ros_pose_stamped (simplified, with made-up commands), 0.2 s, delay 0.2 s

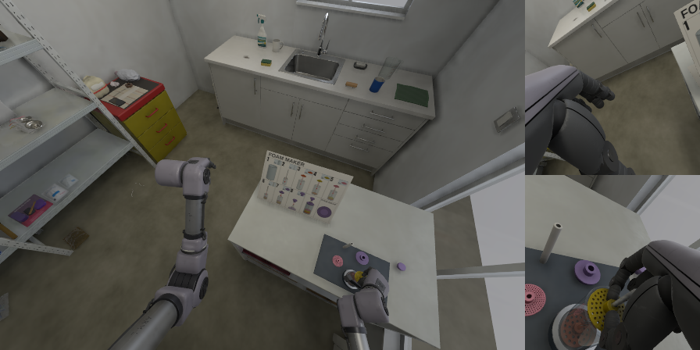R 296 -397 109, 3 -3 -100, 64 -76 5, 4, tips 15 32 108, 22 56 109, 5 45 63, -12 43 56, -28 39 51. L 564 264 342, 0 0 -100, -100 0 0, 96, tips 15 12 123, 26 -105 124, 5 -106 125, -16 -106 122, -40 -102 103. Base. Camera 229 8 942, 53 6 -85, 11 -99 0
right_pose: {position: {x: 0.2958, y: -0.3965, z: 0.1095}, orientation: {x: 0.939, y: 0.343, z: 0.010, w: 0.022}}
right_gripper: {position: 0.0035}
right_thumb: {thumb_x: 0.0146, thumb_y: 0.0316, thumb_z: 0.1078}
right_index: {index_x: 0.0216, index_y: 0.0555, index_z: 0.1095}
right_middle: {middle_x: 0.0050, middle_y: 0.0447, middle_z: 0.0628}
right_ring: {ring_x: -0.0118, ring_y: 0.0431, ring_z: 0.0560}
right_little: {little_x: -0.0276, little_y: 0.0395, little_z: 0.0509}
left_pose: {position: {x: 0.5643, y: 0.2640, z: 0.3423}, orientation: {x: -0.707, y: 0.707, z: 0.000, w: 0.000}}
left_gripper: {position: 0.0960}
left_thumb: {thumb_x: 0.0150, thumb_y: 0.0120, thumb_z: 0.1231}
left_index: {index_x: 0.0259, index_y: -0.1054, index_z: 0.1244}
left_middle: {middle_x: 0.0050, middle_y: -0.1062, middle_z: 0.1253}
left_ring: {ring_x: -0.0161, ring_y: -0.1063, ring_z: 0.1217}
left_little: {little_x: -0.0397, little_y: -0.1020, little_z: 0.1032}
base: {forward: 0.0000, left: 0.0000, turn_left: 0.000}

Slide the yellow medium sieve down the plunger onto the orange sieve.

right_pose: {position: {x: 0.2951, y: -0.3963, z: 0.1079}, orientation: {x: 0.939, y: 0.343, z: 0.010, w: 0.022}}
right_gripper: {position: 0.0000}
right_thumb: {thumb_x: 0.0166, thumb_y: 0.0356, thumb_z: 0.1058}
right_index: {index_x: 0.0216, index_y: 0.0505, index_z: 0.1065}
right_middle: {middle_x: 0.0050, middle_y: 0.0447, middle_z: 0.0627}
right_ring: {ring_x: -0.0116, ring_y: 0.0423, ring_z: 0.0557}
right_little: {little_x: -0.0274, little_y: 0.0395, little_z: 0.0509}
left_pose: {position: {x: 0.5643, y: 0.2639, z: 0.3423}, orientation: {x: -0.707, y: 0.707, z: 0.000, w: 0.000}}
base: {forward: 0.0001, left: -0.0001, turn_left: 0.000}
